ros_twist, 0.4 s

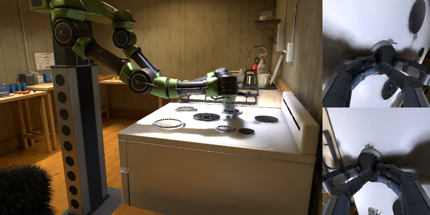R 736 67 944, -2 61 -79, 0 -79 -61, 5, tips 0 -13 145, 12 9 146, -12 9 146. L 721 146 944, 22 -57 -79, 28 -74 61, 6, tips 0 13 145, 12 -10 146, -12 -10 146. Base. Camera 849 -1049 1205, -38 90 -22, 92 38 -3

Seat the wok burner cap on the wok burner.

right_twist: {linear: {x: -0.002, y: -0.005, z: 0.043}, angular: {x: 0.00, y: 0.00, z: 0.00}}
right_gripper: {position: 0.008}
right_thumb: {thumb_x: 0.000, thumb_y: 0.000, thumb_z: 0.000}
right_index: {index_x: 0.000, index_y: 0.013, index_z: 0.001}
right_middle: {middle_x: 0.000, middle_y: 0.012, middle_z: 0.004}
left_twist: {linear: {x: -0.002, y: 0.004, z: 0.041}, angular: {x: 0.00, y: 0.00, z: 0.00}}
left_gripper: {position: 0.008}
left_thumb: {thumb_x: 0.000, thumb_y: 0.000, thumb_z: 0.000}
left_index: {index_x: 0.000, index_y: -0.006, index_z: 0.000}
left_middle: {middle_x: 0.000, middle_y: -0.007, middle_z: 0.001}
cmd_vel: {linear: {x: 0.001, y: 0.000}, angular: {z: 0.000}}
